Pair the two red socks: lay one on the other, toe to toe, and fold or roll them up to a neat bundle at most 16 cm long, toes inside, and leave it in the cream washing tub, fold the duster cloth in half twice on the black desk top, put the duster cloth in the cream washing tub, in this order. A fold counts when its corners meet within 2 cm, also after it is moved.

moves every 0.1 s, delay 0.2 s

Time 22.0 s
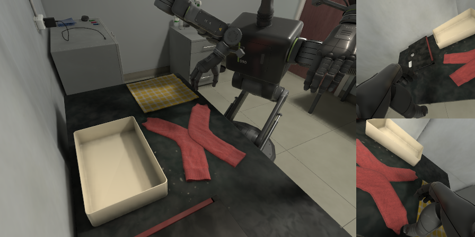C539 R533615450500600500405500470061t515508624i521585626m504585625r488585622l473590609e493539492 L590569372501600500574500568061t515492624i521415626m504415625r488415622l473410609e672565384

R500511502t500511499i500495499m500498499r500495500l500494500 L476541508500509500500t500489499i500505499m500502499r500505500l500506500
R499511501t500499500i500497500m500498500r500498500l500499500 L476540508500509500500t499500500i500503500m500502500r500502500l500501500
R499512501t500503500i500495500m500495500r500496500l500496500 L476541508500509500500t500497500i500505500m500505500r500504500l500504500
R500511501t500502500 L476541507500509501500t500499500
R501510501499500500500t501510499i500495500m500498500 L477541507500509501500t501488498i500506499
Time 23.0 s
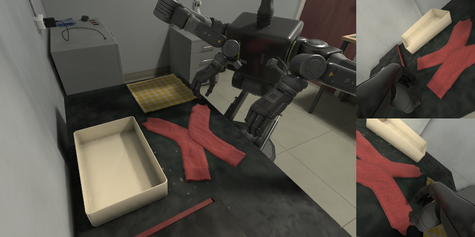C539 R533626450500600500405500470031t516526623i521570625m504574625r488575622l473577609e492545487 L564614378501600500592499539030t515473623i521430625m504426625r488425622l473423609e663583379

R500504501 L485527505500506500500
R500503501 L489519504500505500500
L495509502
hold
L500498501
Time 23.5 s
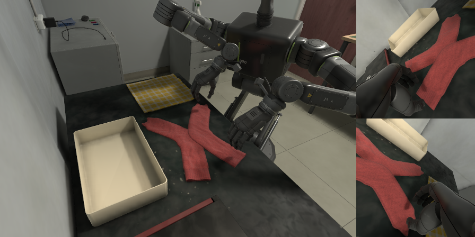C539 R533628450500600500405500470039t515520624i521574625m504574625r488575622l473577609e492547486 L557628380500600500595500530039t515480624i521426625m504426625r488425622l473423609e658590379

hold
hold
hold
L500498502
L500497502
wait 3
R500507502 L499507502
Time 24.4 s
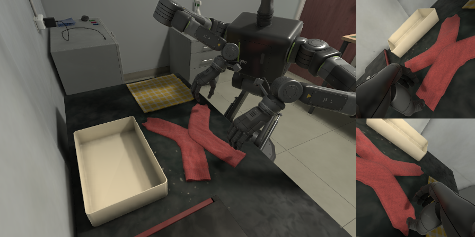C539 R533628450500600500405500470039t515520624i521574625m504574625r488575622l473577609e492547485 L557628380500600500595500530039t515480624i521426625m504426625r488425622l473423609e658590379

R501516503500501500500 L499516502
R501523504e504515487 L499524502500501500500
R500525503e503515487 L498526502e500509501
R500522503 L499523502e500507501
R500516502500501500500 L500516501
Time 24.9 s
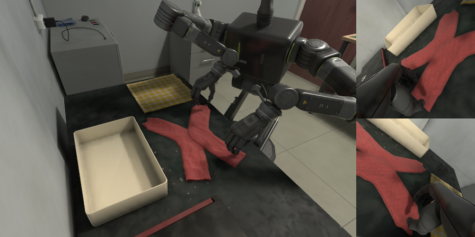C539 R533636451500600500404500471039t515520624i521574625m504574625r488575622l473577609e493551482 L556636381500600500596500529039t515480624i521426625m504426625r488425622l473423609e658593379

R500512502 L500512501
R500510501 L500510501
hold
R500501501 L500501501
hold
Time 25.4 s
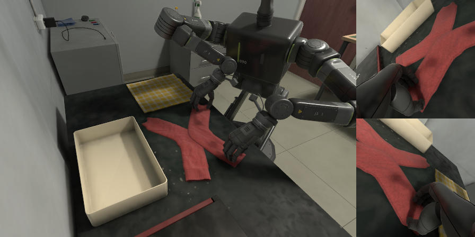C539 R533644451500600500404500472039t515520624i521574625m504574625r488575622l473577609e493557478 L556644381500600500596500529039t515480624i521426625m504426625r488425622l473423609e658596380

hold
R500501501 L500500501
R500502501 L500502501
R500502501
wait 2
R500502501i500501501
